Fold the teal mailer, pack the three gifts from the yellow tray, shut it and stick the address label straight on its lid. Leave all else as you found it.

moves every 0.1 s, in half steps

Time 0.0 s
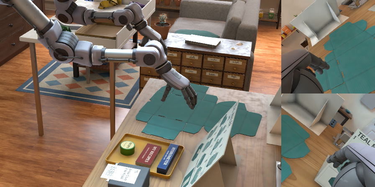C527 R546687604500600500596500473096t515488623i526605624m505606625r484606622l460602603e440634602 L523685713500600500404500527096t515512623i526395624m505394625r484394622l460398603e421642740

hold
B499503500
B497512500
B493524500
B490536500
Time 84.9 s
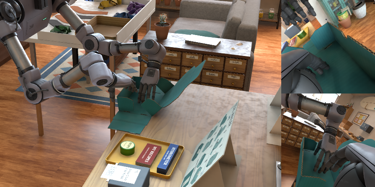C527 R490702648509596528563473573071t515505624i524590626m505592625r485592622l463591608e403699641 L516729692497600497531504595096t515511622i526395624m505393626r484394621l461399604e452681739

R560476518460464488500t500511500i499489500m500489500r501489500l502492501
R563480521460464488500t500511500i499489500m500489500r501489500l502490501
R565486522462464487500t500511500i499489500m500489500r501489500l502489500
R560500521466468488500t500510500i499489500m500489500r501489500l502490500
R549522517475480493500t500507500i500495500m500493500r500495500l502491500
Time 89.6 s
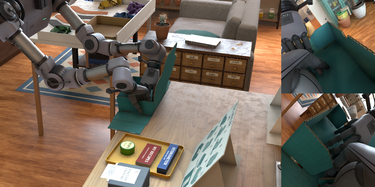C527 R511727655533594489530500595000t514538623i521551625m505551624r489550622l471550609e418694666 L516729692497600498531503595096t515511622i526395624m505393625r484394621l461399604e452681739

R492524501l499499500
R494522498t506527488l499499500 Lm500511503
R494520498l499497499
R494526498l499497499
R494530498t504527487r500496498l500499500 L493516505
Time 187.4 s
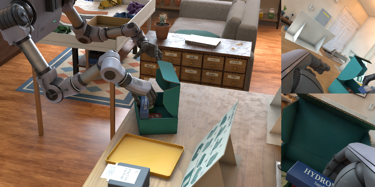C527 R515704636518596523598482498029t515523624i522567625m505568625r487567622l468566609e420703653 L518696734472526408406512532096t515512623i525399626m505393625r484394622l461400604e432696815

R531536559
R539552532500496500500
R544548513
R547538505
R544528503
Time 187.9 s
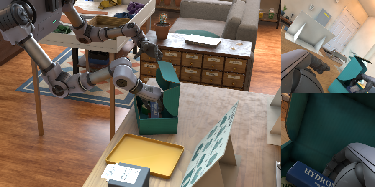C527 R527716643517596523598482502029t515523624i522567625m505568625r487567622l468566609e424700661 L518696734472526408406512532096t515512623i525399626m505393625r484394622l461400604e432696815

R534522502
R520518501
R507520501
R501512498
hold
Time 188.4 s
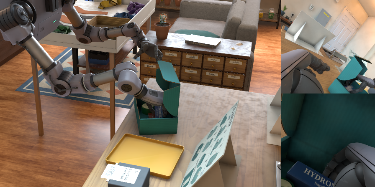C527 R530720643518596523598481501029t515523624i522568625m505568625r487567622l468566609e427699661 L518696734472526408406512532096t515512623i525399626m505393625r484394622l461400604e432696815

hold
R500500500
Rt500511498i500495499m500498500l499499500
Rt500504500i500498500m500499500r500499500
Rt500499500i500501500m500501500r500501500l500501500
hold
Ri500501500m500501500r500501500l500502500
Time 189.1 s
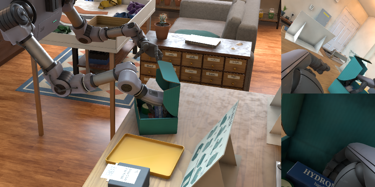C527 R530720643518596523598481501032t515521625i522569625m505569625r487568622l468566609e426699661 L518696734472526408406512532096t515512623i525399626m505393625r484394622l461400604e432696815

Rt500500499i500501500m500501500r500501500
Rt500498500i500503500m500503500r500503500l499503500
Rt500494500i501507500m500507500r499508500l498508500
Rm500507500r499508500l498509500
Rt500497500
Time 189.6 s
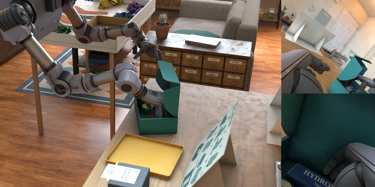C527 R530720643518596523598481501043t515517624i523575625m505575625r487575622l466574609e426699661 L518696734472526408406512532096t515512623i525399626m505393625r484394622l461400604e432696815

hold
hold
R497498500l500501500
R488480498
R474460497
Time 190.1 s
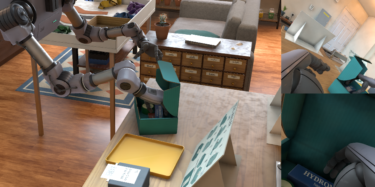C527 R529717643518596523598481501045t515516624i523576625m505577625r487577622l466577609e426699661 L518696734472526408406512532096t515512623i525399626m505393625r484394622l461400604e432696815

R450450495
R428442493504496501500
R428418493509492502500
R445394494512488505500
R469374500516484506500
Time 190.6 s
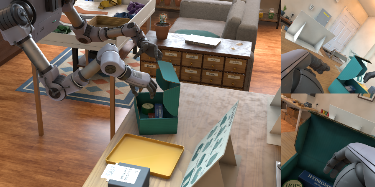C527 R512695642515594530598482506045t515516624i523576625m505577625r487577622l466577609e422702656 L518696734472526408406512532096t515512623i525399626m505393625r484394622l461400604e432696815

R491370505518480507500
R508368509519478508500
R524376512522478508500
R551396516522480508500
R579424521521482506500
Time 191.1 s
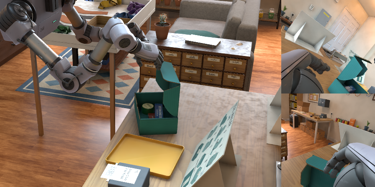C527 R519663646501588548597486522045t515516624i523576625m505577625r487577622l466577609e440684640 L518696733472526408406512532096t515512623i525399626m505393625r484394622l461400604e432696815

R595460526517484504500
R598488526512488502500
R593504522509492502500
R583512519507494501500
R555528512506498499500
